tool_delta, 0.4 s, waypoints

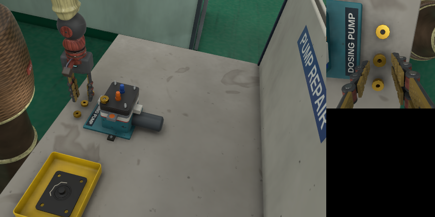R -229 683 723, 0 100 0, -100 0 10, 40. Camera 737, 7 71 70, 100 -10 0

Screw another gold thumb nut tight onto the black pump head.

R499498529500500502500
